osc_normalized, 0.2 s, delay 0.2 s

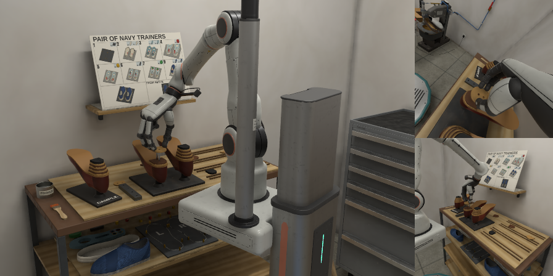R 481 -12 194, 0 0 -100, 24 97 0, 32, tips 22 41 176, 34 93 177, 9 97 177, -14 61 80, -32 60 73. Base. Camera -755 1098 717, 64 -72 -29, -75 -66 0

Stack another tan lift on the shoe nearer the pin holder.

[0.004, 0.000, -0.017, 0.000, 0.000, 0.000, 0.75, 0.000, 0.000, 0.000, 0.000, 0.000, 0.000, 0.000, 0.000, 0.000, 0.000, 0.000, 0.000, 0.000, 0.000, 0.000, 0.000, 0.000, 0.000]
